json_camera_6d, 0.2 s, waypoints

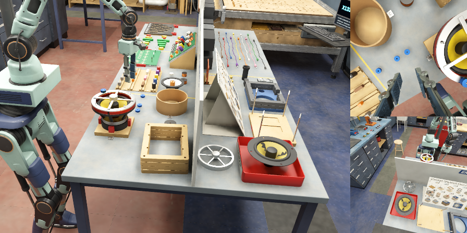R -212 -191 1523, -5 85 53, -38 47 -79, 36. Base. Camera 831, 4 -85 -53
{"arm": {"position": [-0.212, -0.191, 1.523], "rotation": [0.922, 0.241, -0.302, -0.384, 0.471, -0.794], "gripper": 0.036}, "base": [0.000, 0.000, 0.000]}

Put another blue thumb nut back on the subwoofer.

{"arm": {"position": [-0.187, -0.167, 1.567], "rotation": [0.837, 0.319, -0.446, -0.546, 0.429, -0.719], "gripper": 0.036}, "base": [0.000, 0.000, 0.000]}
